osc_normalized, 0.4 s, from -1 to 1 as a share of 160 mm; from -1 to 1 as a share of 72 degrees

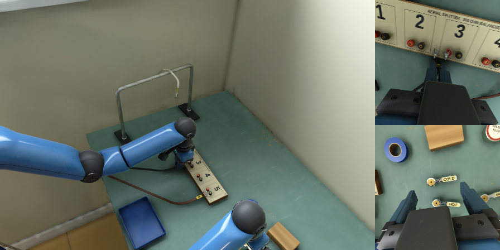R 597 -288 94, 29 -4 -96, -10 -100 1, 94. L 641 97 31, 2 12 -99, -18 -98 -12, 9. Camera 210 -399 888, 49 52 -70, 76 -64 5

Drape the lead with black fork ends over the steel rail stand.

[0.000, 0.000, 0.000, 0.000, 0.000, 0.000, -1.00, -0.015, 0.039, 0.265, 0.038, -0.001, -0.038, 1.00]
